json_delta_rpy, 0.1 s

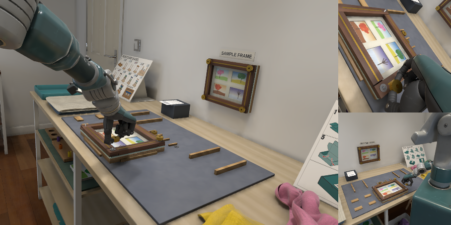R 334 -385 874, 0 1 -100, 100 8 0, 9, tips 18 30 106, 18 63 108, 7 44 63, -10 42 56, -22 42 51. Base. Camera -231 -837 1188, 86 43 -27, 47 -88 10

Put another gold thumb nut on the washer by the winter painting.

{"arm": {"position": {"x": -0.7, "y": 3.9, "z": -6.3}, "grip": 0.00}}
